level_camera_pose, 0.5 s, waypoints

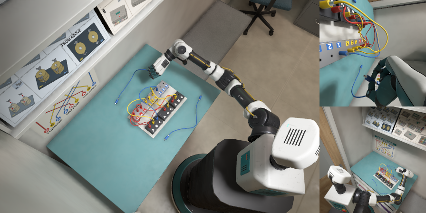R 1 1128 713, -71 69 11, -23 -8 -97, 2, tips 18 34 107, 19 57 108, 7 45 63, -11 43 56, -22 42 51. Base. Camera 1272, 5 91 41, 100 -5 0
R500782428429569511477492403002t500500500i500500500m500500500r500500500l500500500 B500500500

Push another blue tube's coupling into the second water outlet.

R514790419417552479520493402000t501507497i501494497
